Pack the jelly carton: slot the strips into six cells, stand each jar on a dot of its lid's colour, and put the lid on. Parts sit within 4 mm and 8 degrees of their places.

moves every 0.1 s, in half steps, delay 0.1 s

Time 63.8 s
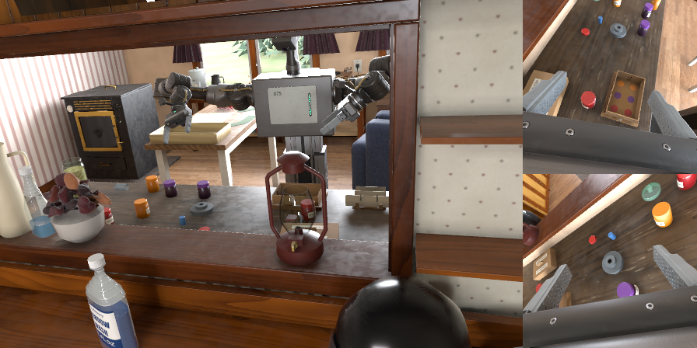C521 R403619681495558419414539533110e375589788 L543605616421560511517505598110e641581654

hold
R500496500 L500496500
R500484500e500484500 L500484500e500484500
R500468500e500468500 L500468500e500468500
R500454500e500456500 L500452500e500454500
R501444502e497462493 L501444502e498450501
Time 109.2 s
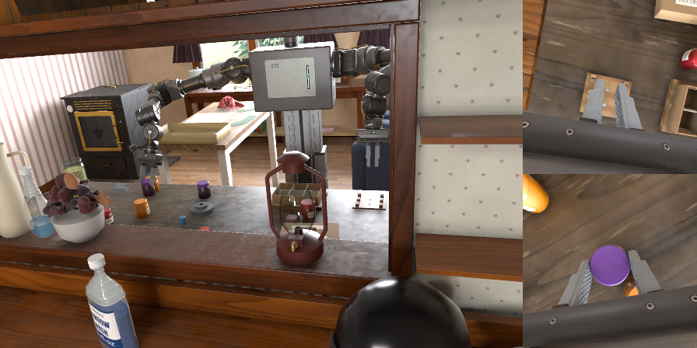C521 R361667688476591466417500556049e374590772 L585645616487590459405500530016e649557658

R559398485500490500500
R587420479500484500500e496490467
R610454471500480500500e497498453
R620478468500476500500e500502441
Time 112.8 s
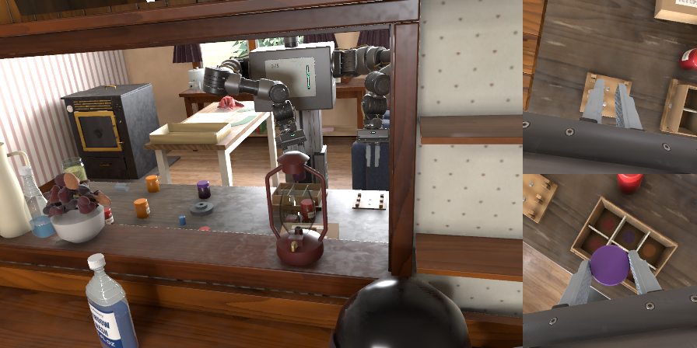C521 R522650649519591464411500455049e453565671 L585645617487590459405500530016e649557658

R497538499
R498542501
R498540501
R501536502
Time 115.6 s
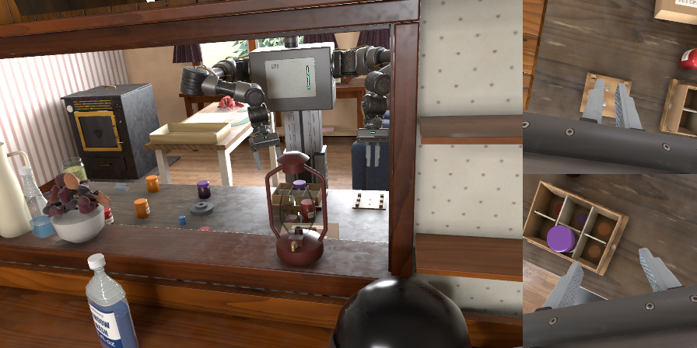C521 R492652657513591461405501470076e431564677 L585645616487590459405500530016e649557659

R378508537501520502500
R378508535503520501500
R378506535503520501500
R378506537500520500500e398504590
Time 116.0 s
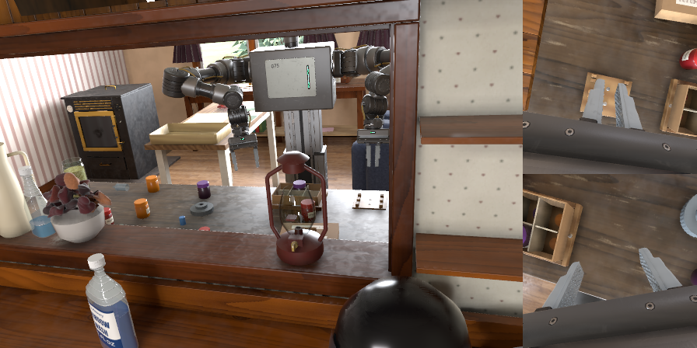C521 R469654664507591460401500483076e411565688 L586645617487590459405500530016e649557658

R378506537500520500500
R378506535500520500500
R379506534503520501500
R379512534501520502500
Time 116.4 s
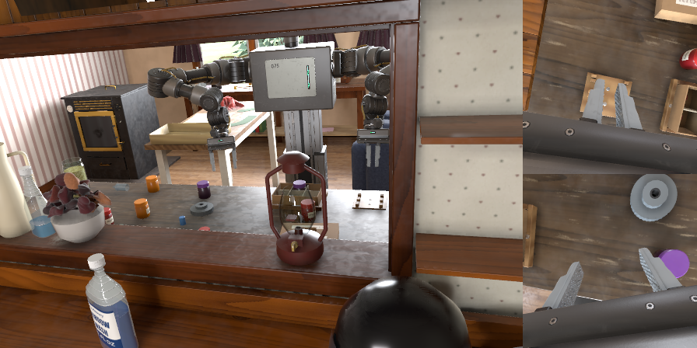C521 R446655670502591460400501496076e391567707 L585645617487590459405500530016e649557658

R384520534501520502500e438520622
R406534529500516500500e452524603
R442546517500510500500
R475542507
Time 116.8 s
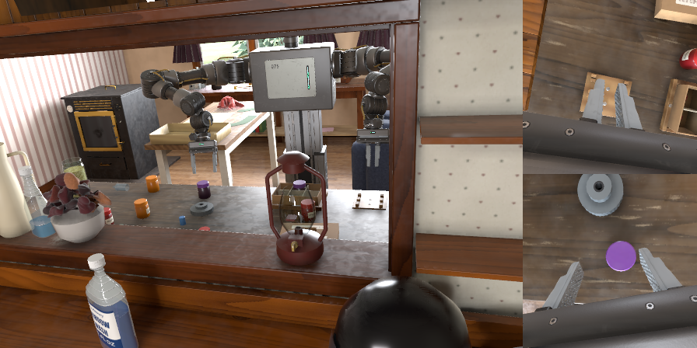C521 R426659676497592460400500508076e378571730 L585645617487590459405500530016e649557659

R494526501
hold
hold
hold
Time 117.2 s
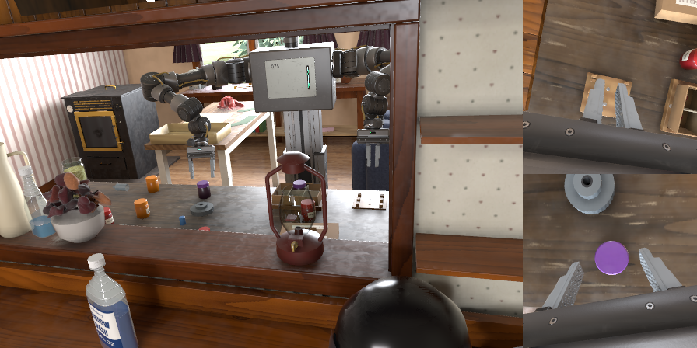C521 R424664677497592460400500509076e377575733 L586645616487590459405500530016e649557658

hold
hold
R499514492500502500500
R496528486
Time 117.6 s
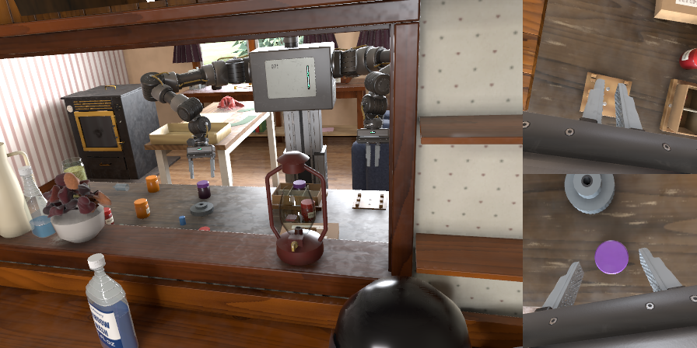C521 R424664677497592460400500509076e377575733 L585645617487590459405500530016e649557658

R495538489
R496534495
R498524501
R501510502
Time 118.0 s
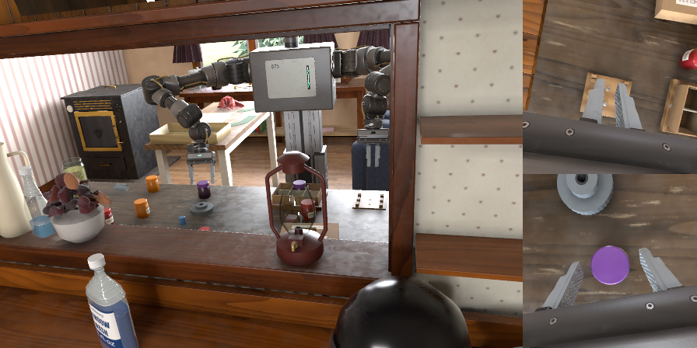C521 R423671675496592460400500510076e377578732 L585645616487590459405500530016e649557658

hold
R502498499500500500460
hold
R500500500
